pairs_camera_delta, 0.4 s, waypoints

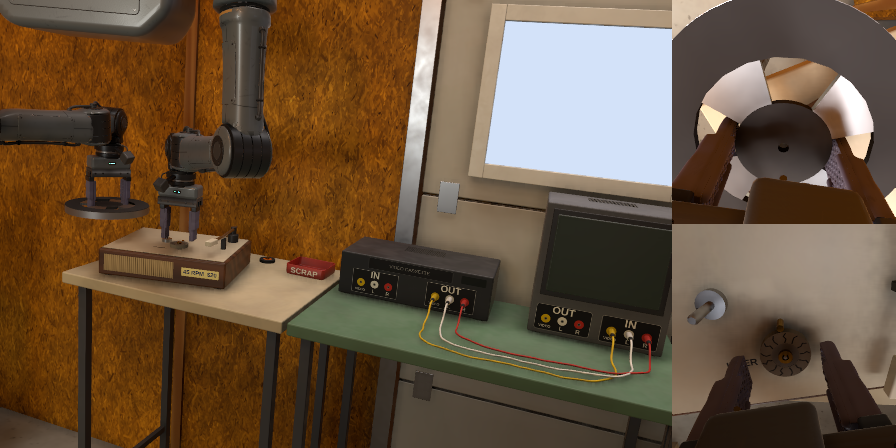R -381 24 1451, -9 97 21, 99 11 -8, 58. L -577 -50 1513, -10 97 21, 78 -5 62, 72. Base. Camera 469, 9 -97 -21

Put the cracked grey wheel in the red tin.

R: position x=-2 y=+18 z=+4 grip=-28 | L: position x=+0 y=-1 z=+0 rotation rx=+0.1 ry=+0.0 rz=+0.0 grip=-14
